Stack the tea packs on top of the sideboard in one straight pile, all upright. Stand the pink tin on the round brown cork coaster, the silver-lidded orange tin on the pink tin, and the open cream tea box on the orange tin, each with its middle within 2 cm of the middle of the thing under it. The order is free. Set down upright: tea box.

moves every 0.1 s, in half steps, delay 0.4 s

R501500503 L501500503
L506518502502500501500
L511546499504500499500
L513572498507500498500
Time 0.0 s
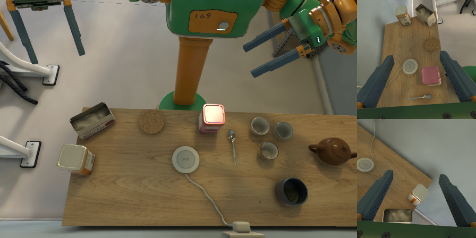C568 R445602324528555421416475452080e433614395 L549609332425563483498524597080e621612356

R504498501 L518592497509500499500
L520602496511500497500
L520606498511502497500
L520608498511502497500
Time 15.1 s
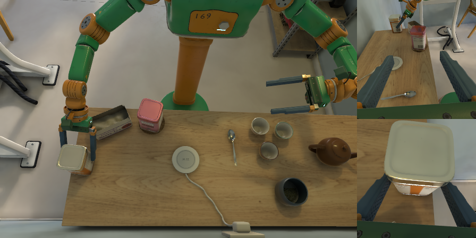C568 R430694289493572431401500511080e445643380 L576643326404530499499500600080e628631378

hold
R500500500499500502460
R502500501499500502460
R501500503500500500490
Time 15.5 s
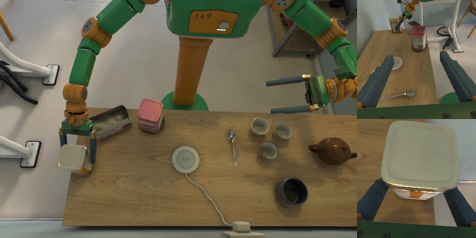C568 R430695288493572431401500511080e446643379 L576643326404529499499500600080e628631378

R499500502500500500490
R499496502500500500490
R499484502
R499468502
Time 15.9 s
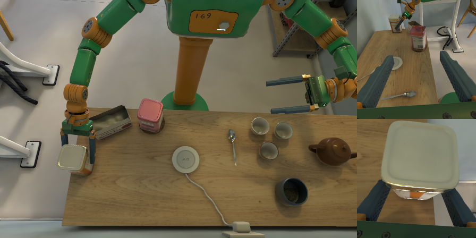C568 R430695288492572431401500511073e446643379 L576643326404529499499500600080e628631378

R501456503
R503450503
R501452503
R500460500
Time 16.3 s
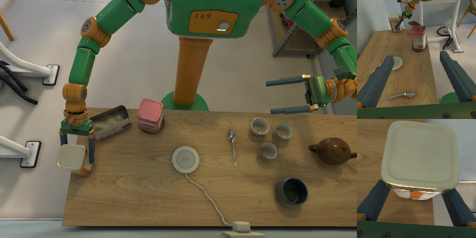C568 R430692288492572431401500511073e445642379 L576643326404529499499500600080e628631378

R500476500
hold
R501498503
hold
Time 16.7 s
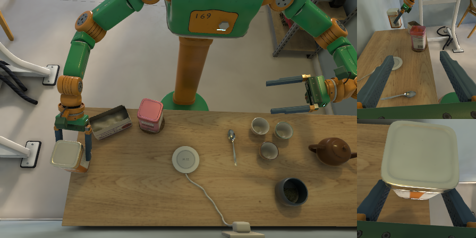C568 R430682288492572431401499511073e442638380 L576643326404529499499500600080e628631378

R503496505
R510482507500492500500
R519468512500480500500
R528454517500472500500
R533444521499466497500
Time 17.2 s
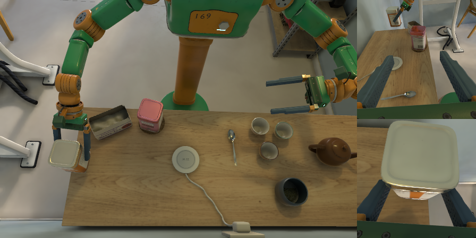C568 R430681288492572431401500511073e442638381 L576643326404529499499500600080e628631378

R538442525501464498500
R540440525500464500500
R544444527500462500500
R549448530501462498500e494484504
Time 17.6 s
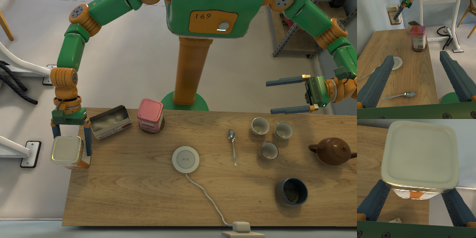C568 R434673291503572431400499495073e438631384 L576643326404529499499500600080e628631378

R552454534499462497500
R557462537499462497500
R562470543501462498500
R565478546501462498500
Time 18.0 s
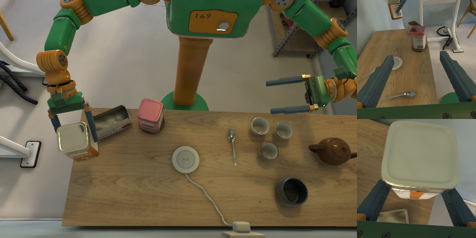C568 R443661296522572434405499468073e436625386 L576643326404529499499500600080e628631377

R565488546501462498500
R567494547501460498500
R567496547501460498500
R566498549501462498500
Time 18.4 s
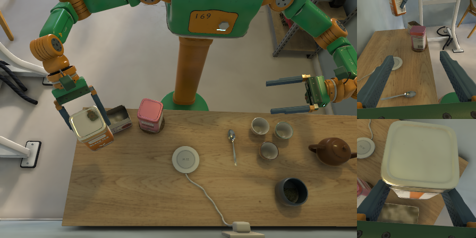C568 R455654304539572443418499443073e435625388 L576643326404529499499500600080e628631377

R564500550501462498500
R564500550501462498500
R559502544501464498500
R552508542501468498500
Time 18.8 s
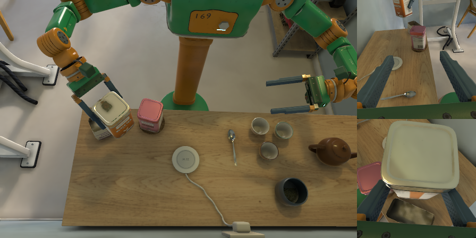C568 R469653314554572456437499422073e436626389 L576643326404529499499500600080e628631377

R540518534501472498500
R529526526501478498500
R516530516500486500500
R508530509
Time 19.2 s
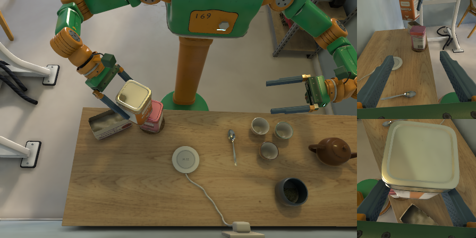C568 R482653323563572472460500408073e436627388 L576643326404529499499500600080e628631377

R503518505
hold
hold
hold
